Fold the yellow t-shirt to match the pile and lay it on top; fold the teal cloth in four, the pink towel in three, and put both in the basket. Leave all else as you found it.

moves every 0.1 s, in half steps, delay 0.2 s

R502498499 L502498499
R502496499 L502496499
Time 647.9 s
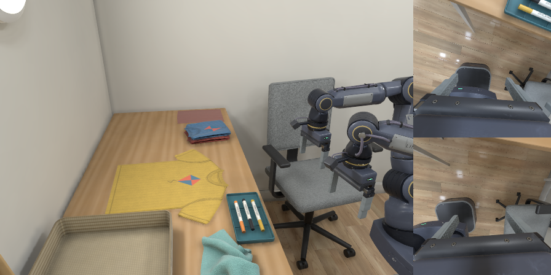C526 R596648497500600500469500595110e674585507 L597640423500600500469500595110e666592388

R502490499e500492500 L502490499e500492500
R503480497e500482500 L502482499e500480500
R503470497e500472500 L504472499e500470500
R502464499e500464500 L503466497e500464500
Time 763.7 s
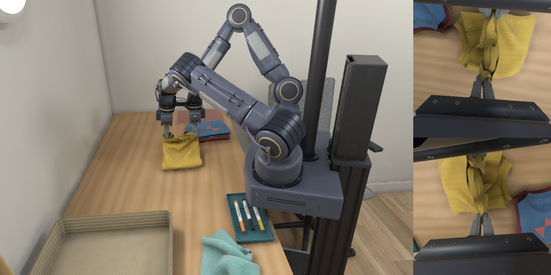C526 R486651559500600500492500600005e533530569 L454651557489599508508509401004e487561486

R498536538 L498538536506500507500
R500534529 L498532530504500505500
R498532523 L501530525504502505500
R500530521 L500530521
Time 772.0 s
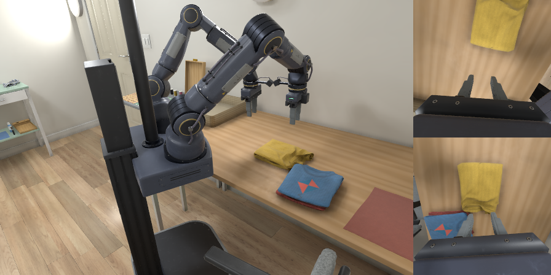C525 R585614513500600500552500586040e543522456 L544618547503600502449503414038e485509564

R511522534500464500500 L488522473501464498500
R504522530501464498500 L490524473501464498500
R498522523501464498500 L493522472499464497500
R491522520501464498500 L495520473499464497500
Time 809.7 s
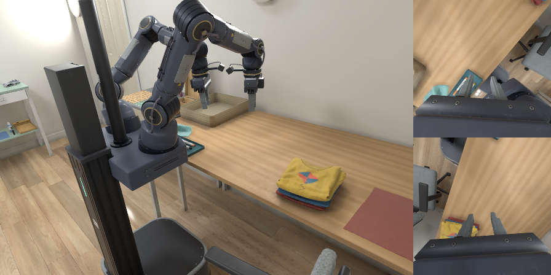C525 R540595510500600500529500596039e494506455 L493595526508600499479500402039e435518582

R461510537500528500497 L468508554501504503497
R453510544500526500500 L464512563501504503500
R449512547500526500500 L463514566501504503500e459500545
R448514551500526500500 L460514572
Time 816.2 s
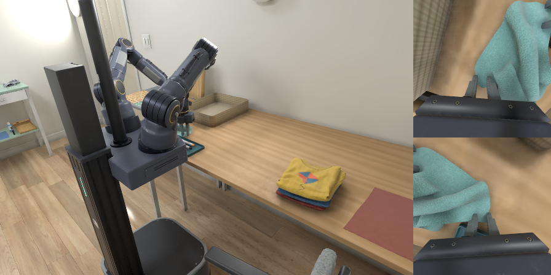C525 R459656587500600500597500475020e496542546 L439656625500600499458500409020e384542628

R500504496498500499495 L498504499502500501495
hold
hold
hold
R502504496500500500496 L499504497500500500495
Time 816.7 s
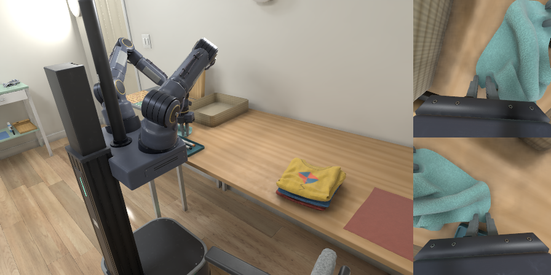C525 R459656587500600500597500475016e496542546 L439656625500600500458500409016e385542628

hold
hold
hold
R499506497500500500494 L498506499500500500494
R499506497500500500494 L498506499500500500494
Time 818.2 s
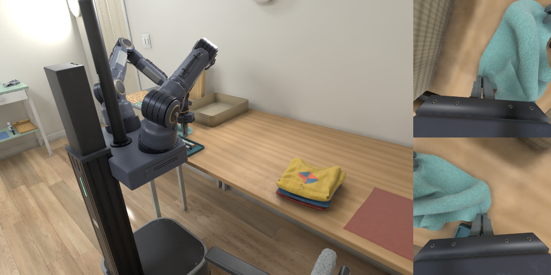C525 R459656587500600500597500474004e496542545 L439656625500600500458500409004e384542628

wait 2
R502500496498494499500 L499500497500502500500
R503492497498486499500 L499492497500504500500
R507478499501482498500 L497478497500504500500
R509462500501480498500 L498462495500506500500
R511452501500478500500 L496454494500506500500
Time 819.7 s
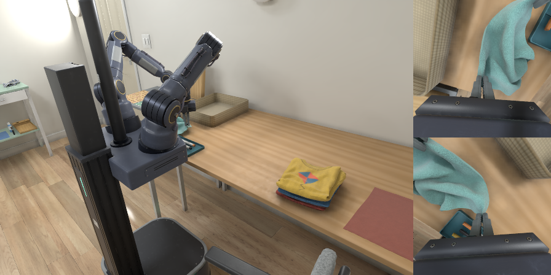C525 R463642588500600500600500506004e501536538 L438642624500600500451500413004e379532622

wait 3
R502488496500488500500 L498488499500504500500
R505476498500476500500 L496476498500508500500
R510456498500472500500e519492478 L495456497500510500500e480482486
R512442497500472500500 L494442499500510500500e473474478
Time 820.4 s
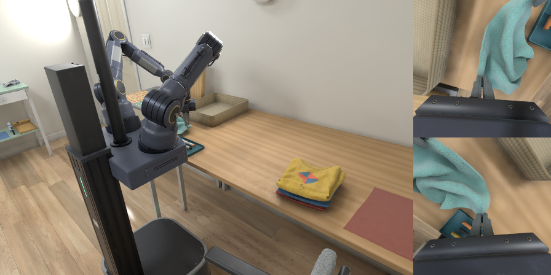C525 R463640588500600500599500514004e501535537 L438640624500600500448500414004e378531621

R515426496500470500500 L491426500500510500500e470462469
R517418497500472500500 L489416499500510500500e470458460
R520412496500472500500 L489410499500510500500e472456456
R520410494500472500500 L492410498500510500500e474460457
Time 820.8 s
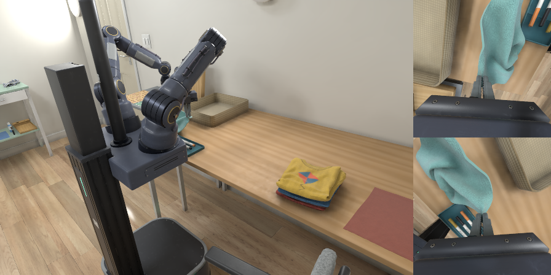C525 R467625588500600500594500534004e505530530 L436625624501600500442500418003e371523614

R519414493500472500500 L495414497500510500500e479464459
R517418492500472500500 L495418497500508500500e485470462
R516418490500478500500 L499418497500508500500
R515418487500484500500 L503418495499506502500
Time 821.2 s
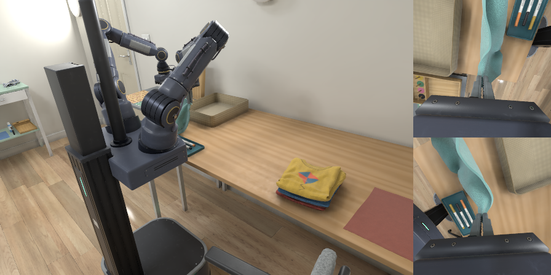C525 R470609587500600500586500551004e506525523 L435609624501600500437500422003e367516607

R515414487500486500500 L506414492499506502500
R517412486498486499500 L507412490500506500500
R517420483498486499500 L510418489500506500500
R517428483500486500500e499488473 L511426485500506500500
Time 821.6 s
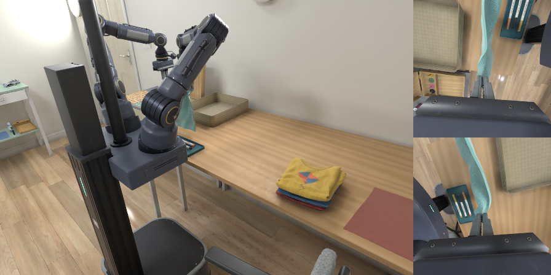C525 R474588584500600500578500562004e506518513 L436588623500600500433500425003e365508596

R522444481500486500500e506492474 L514444484500506500500
R525460479500486500500 L515462483500506500500
R530478474 L521478479
R538490469 L531488472
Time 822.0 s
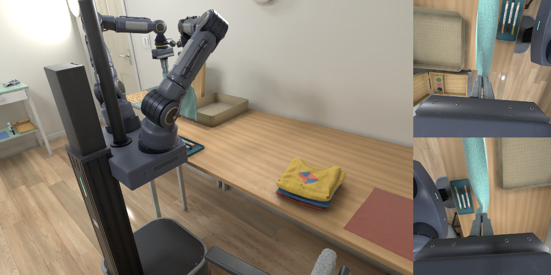C525 R478576581500600500572500569004e506516509 L438576621500600499431500428003e365506593

R549494461 L543494465
R559494454 L553496456
R569494446 L566496449e548520540
R576496441498498499500 L572494445e560522541
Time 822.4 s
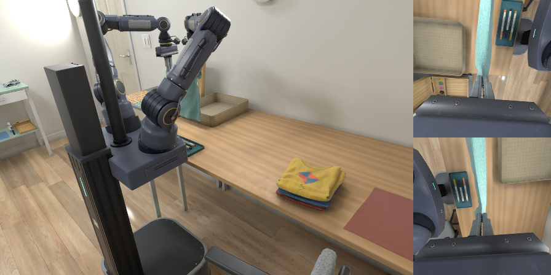C525 R489574573500600500571500571004e508513497 L448574613500600499430500429003e371508597

R581496439 L578496441e573520534
R586496434 L585496436e587520527
R587496432 L588496435e595522520
R586496434 L585496436e595520509
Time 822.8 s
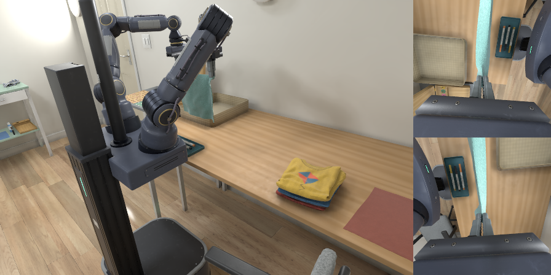C525 R506573560500600500570500571004e508511482 L465573601500600499430500429003e386512605

R584496438 L583498439e595520500
R579496440 L581496440e595520491
R573496443 L576498445e589520484
R566496449 L567498450e580518480
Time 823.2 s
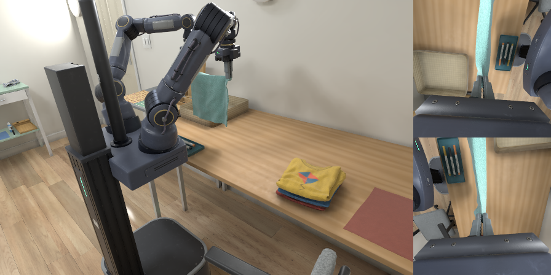C525 R523573548500600500570500571004e507510473 L481573589500600499430500429003e402515605

R557498458 L559498459
R547498465 L549498465
R531498475 L531498477
R518498484e506508492 L518498484
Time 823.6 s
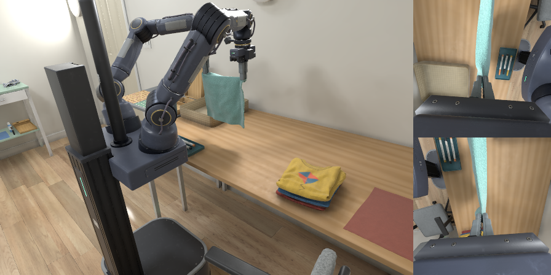C525 R538572537500600500570500571004e505510466 L497572578500600499430500429003e421520600

R505498494 L507498494
hold
L496498500500502500500
hold
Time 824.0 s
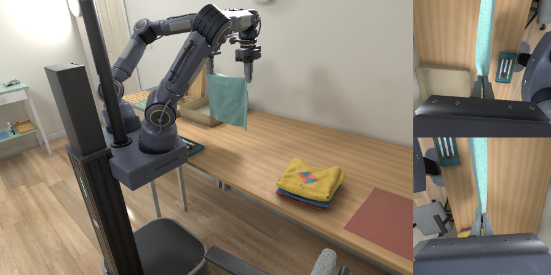C525 R541572535500600500570500571004e506511465 L500572576501600499430500429003e424521598

hold
R498498499
R497498501 L496500500
L495500502
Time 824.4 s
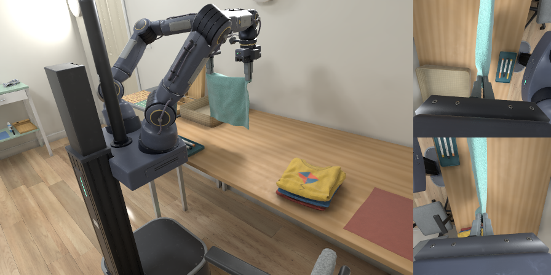C525 R540572535500600500570500571004e506511465 L500572576500600499430500429003e424521598

hold
hold
hold
hold
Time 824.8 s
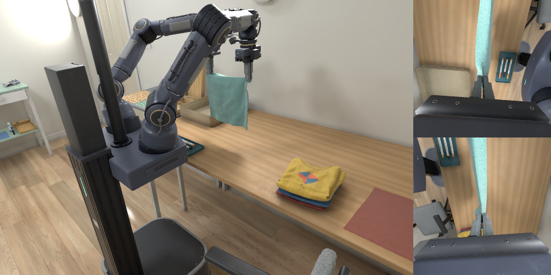C525 R540572536500600500570500571004e506511465 L499572576500600499430500429003e424521599

hold
hold
hold
hold
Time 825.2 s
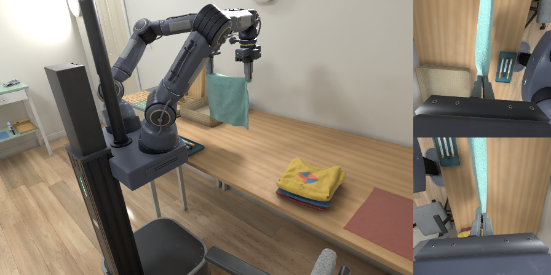C525 R540572536500600500570500571004e506511465 L499572576500600499430500429003e424521599

hold
hold
hold
hold
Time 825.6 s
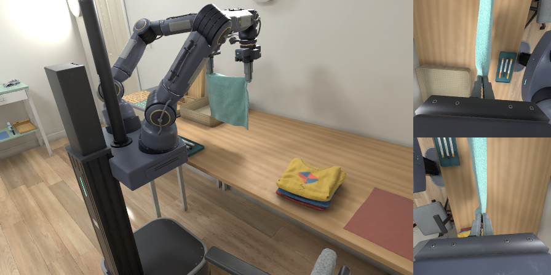C525 R540572536500600500570500571004e506511465 L499572576500600499430500429003e424521599

hold
hold
hold
hold
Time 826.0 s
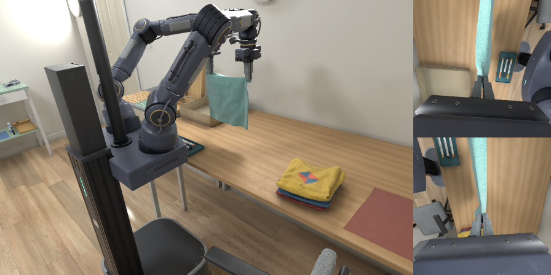C525 R540572536500600500570500571004e506511465 L499572576500600499430500429003e424521599

hold
hold
hold
hold
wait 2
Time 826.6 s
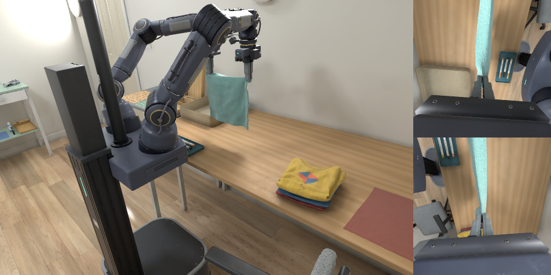C525 R540572536500600500570500571004e506511465 L499572576500600499430500429003e424521599

R507500508503500497500 L507500510503500497500
R523502517507500494500 L520504518507500494500
R543508526508500493500 L537510530510500493500
R556512535509500491500 L551514541510500492500
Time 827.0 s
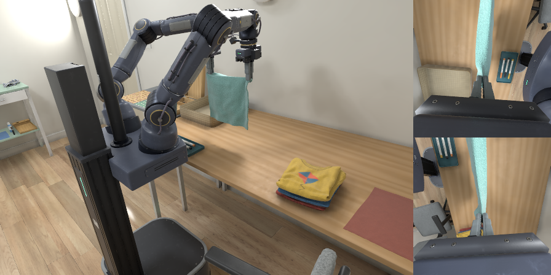C525 R542572537501600501570498571004e506512465 L501572577502600501430502429003e424521599

R567516542509500491500 L561516550509500491500
R572518544509498491500 L565518554509500491500
R571520542508498488500 L561520553509500491500e542536495
R565522537508500488500 L554522549510500492500e539536496
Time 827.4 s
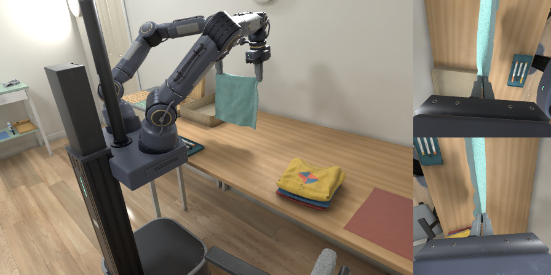C525 R555576545506600508570490571004e513517470 L513576586507600507430510429003e431524597

R551522528508502488500 L540524538510500492500
R534524516507502490500 L525524527510500492500
R517526506 L508528517
R505532498502500496500e511516494 L498532510
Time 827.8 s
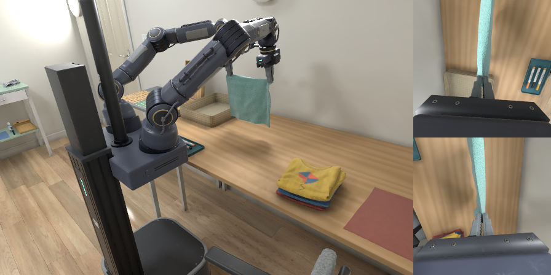C525 R568582553513598514569481570004e521524477 L525582595514598513431519431003e439531596

R501536494 L493538506
R500538491 L490540502
R498534490 L488536503
R496528489 L487530500
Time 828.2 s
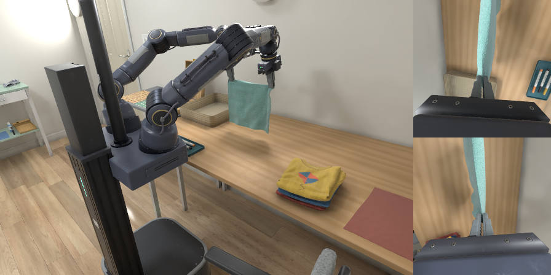C525 R568590553514598515569480570004e523527475 L526590595515598514431521431003e439533598

R492520483 L482520496
R486512478496502498500 L478512490501498503500
R477506469496502500500 L469508481498498504500
R472506465 L463508476
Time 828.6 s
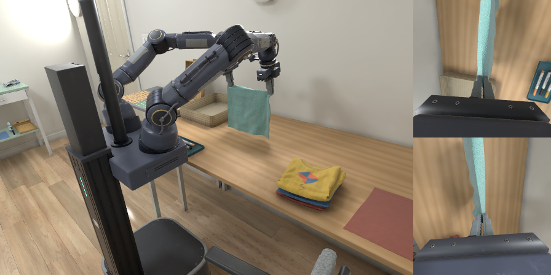C525 R566595551513598515569480570004e522526473 L524595593515598514431520431003e437533599

R468506461497500501500 L460508473498500504500
R467506458496500500500 L460508473
R469508462495500502500e485490475 L460510473497500505500e490494508
R469512462494500504500e489492477 L460514473497498507500e490500508
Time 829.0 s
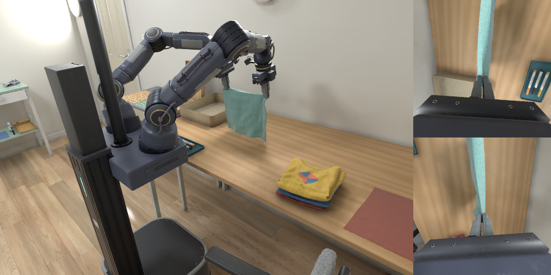C525 R560597545512598513569482570004e518522468 L517597586514598512431518430003e434530600

R469518462494500504500e487490481 L460518473497498507500e492498507
R466520460495502502500e484488482 L459520470497500505500e490496507
R467520458493502501500 L459522470497500505500
R467522458492500503500 L458522472497500507500
